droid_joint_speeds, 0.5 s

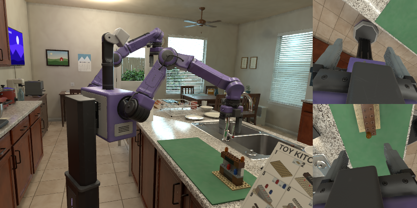R joints 154 5 -50 96 40 -75 78, 395 -549 227, 0 0 -100, -92 39 0, 80. L joints 154 -3 33 38 57 -159 96, 480 96 526, 0 0 -100, 0 -100 0, 94. Torso joints 809. Base. Camera -520 -1046 523, 65 74 -18, 75 -66 3

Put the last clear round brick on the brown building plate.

[0.01, -0.01, 0.00, 0.01, 0.00, 0.00, 0.00, 0.15, 0.01, 0.01, 0.00, 0.02, -0.03, 0.03, -0.02, 0.00, 0.000, 0.000, 0.000, 0.000]
